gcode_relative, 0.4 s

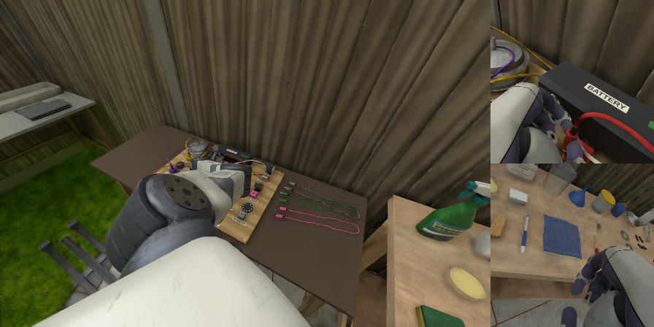R 392 -471 1202, 0 0 -100, 100 0 0, 6, tips 18 32 106, 18 62 108, 7 44 74, -10 40 66, -22 39 59. L 397 773 851, 72 -8 -69, -12 -99 0, 1, tips 18 -35 106, 19 -56 108, 7 -45 62, -10 -44 55, -22 -42 50. Base. Head 58 43. Camera 93 70 1558, 38 62 -69, 85 -52 0

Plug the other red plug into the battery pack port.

T1 G91 G1 X0.0 Y0.0 Z0.0 A0.0 B0.0 C0.0 S6.7
T2 G91 G1 X15.6 Y-2.6 Z-0.7 A-0.2 B-1.2 C0.0 S0.0
